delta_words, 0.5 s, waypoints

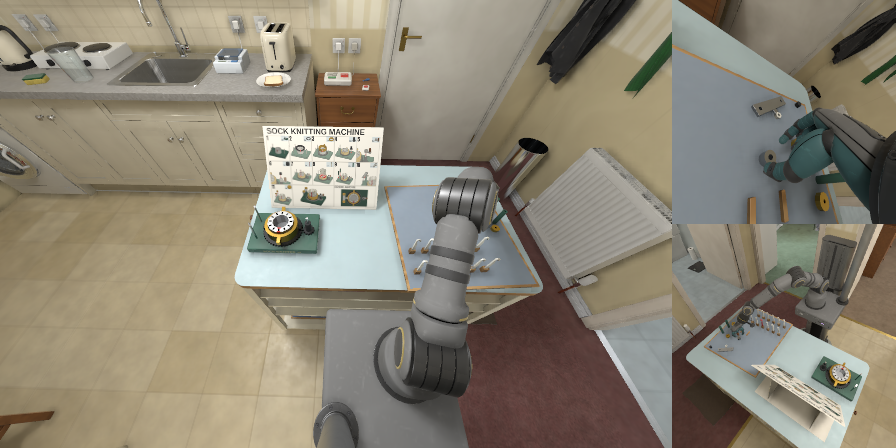R 459 638 540, -1 100 0, 59 1 81, 20, tips 12 17 104, 13 62 105, 6 36 62. Base. Camera 697, 0 81 58, 100 0 0

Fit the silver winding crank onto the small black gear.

R right 12 down 12 away 2 cw 2 tipright 1 open 1t500500500i500500500m500501499
